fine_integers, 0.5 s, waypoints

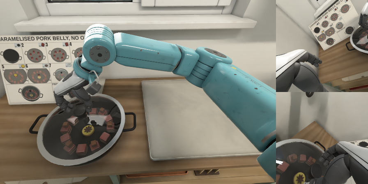R 535 20 137, 0 0 -100, 48 88 0, 47, tips 15 15 125, 21 77 126, 4 77 125. L 410 330 264, 0 0 -100, -100 0 0, 96, tips 15 12 123, 21 -106 124, 4 -106 125. Base. Head -26 42. Camera 218 -36 437, 67 -32 -66, -43 -90 0
53483,2035,13704,7736,30412,34,4735,1544,1461,12468,2145,7735,12587,411,7657,12537,41025,33025,26366,-22204,22188,68,9600,1518,1202,12309,2120,-10568,12424,412,-10621,12529,0,0,0,-4467,7254

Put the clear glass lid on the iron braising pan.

52014,-3964,21058,6418,30717,-90,6957,1540,410,12463,2145,8875,12583,410,8883,12538,41015,33026,26384,-22201,22188,62,9600,1518,1202,12309,2120,-10568,12423,412,-10621,12529,1,3,0,-4441,7262
